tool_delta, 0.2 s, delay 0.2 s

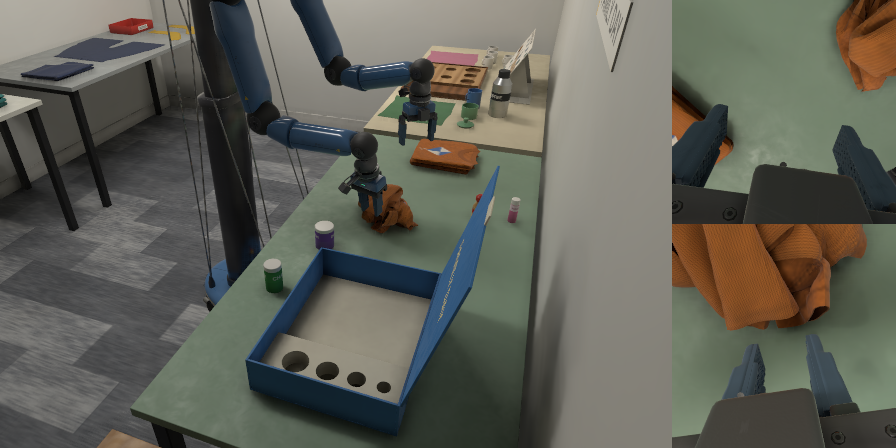R 100 794 1288, 13 98 16, 77 0 -63, 38. L 260 689 1553, 0 100 0, -95 0 -32, 94. Base. Camera 881, 0 55 83, 100 1 0

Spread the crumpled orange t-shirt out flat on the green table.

R501506552500497500497 L500500500 B500500500
